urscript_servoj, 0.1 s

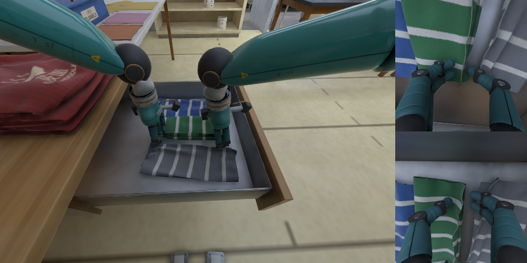R joints 66 22 -84 71 -119 75 62, 446 -74 680, 5 -16 -99, -99 -11 -3, 32, tips 0 -25 145, 12 24 147, -12 24 146. L joints 76 34 -104 77 -99 51 -110, 455 128 678, 3 0 -100, -100 -9 -3, 23, tips 0 20 146, 12 -19 147, -12 -19 147. Torso joints 488. Base. Head 0 52. Camera 183 0 1038, 62 0 -79, 0 -100 0
servoj([1.1535, 0.3816, -1.4635, 1.2398, -2.0856, 1.3108, 1.0898]) # right
rq_move(190) # right
set_thumb([0.000, -0.025, 0.145]) # right
set_index([0.012, 0.024, 0.147]) # right
set_middle([-0.012, 0.024, 0.146]) # right
servoj([1.3326, 0.5848, -1.8163, 1.3390, -1.7282, 0.8846, -1.9173]) # left
rq_move(209) # left
set_thumb([0.000, 0.020, 0.146]) # left
set_index([0.012, -0.019, 0.147]) # left
set_middle([-0.012, -0.019, 0.147]) # left
set_torso([0.488])
set_base([0.000, 0.000, 0.0000])
set_head([-0.0012, 0.9072])

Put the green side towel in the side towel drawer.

servoj([1.1569, 0.3742, -1.4547, 1.2147, -2.0563, 1.3203, 1.0589]) # right
set_thumb([0.000, -0.026, 0.145]) # right
set_index([0.012, 0.024, 0.146]) # right
set_middle([-0.012, 0.025, 0.146]) # right
servoj([1.3316, 0.5813, -1.8085, 1.3231, -1.6992, 0.8978, -1.9469]) # left
set_thumb([0.000, 0.021, 0.145]) # left
set_middle([-0.012, -0.020, 0.147]) # left
set_base([0.000, 0.000, 0.0003])
set_head([-0.0012, 0.9061])
